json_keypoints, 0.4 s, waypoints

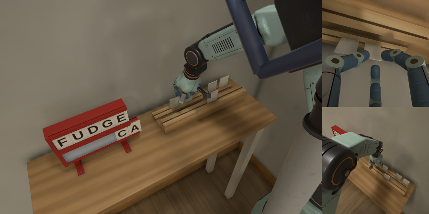R 468 225 121, 26 13 -96, -1 99 13, 24, tips 0 -20 147, 17 10 146, -17 10 147. Base. Camera -154 444 765, 67 -14 -73, -25 -97 -5
{"arm": {"points": [437.2, 209.5, 235.6, 468.2, 203.0, 117.8, 467.8, 246.2, 123.4], "thumb": [0.0, -20.1, 146.9], "index": [17.2, 10.2, 146.5], "middle": [-16.7, 9.7, 146.9]}, "base": [0.0, 0.0, 0.000]}

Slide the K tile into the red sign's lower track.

{"arm": {"points": [456.0, 177.7, 240.0, 502.7, 153.6, 130.0, 480.1, 190.0, 121.1], "index": [16.7, 10.0, 146.8], "middle": [-16.4, 9.8, 146.5]}, "base": [0.2, -0.4, 0.001]}
